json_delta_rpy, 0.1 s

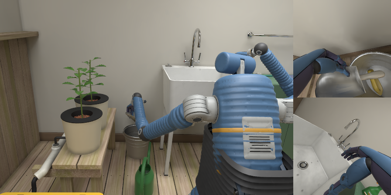R 675 -178 948, 35 19 -92, 80 44 40, 116, tips 15 -27 139, 23 111 142, 6 111 142, -11 112 137. L 955 607 384, -13 -3 -99, -79 -60 12, 0, tips 15 -35 144, 23 -49 143, 6 -47 142, -10 -42 137. Camera -955 563 1244, 94 -4 -33, -3 -100 3

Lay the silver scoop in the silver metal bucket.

{"left": {"position": {"x": 0.5, "y": -11.4, "z": -8.8}, "rotation": {"roll": 1.0, "pitch": 1.7, "yaw": -3.7}}}
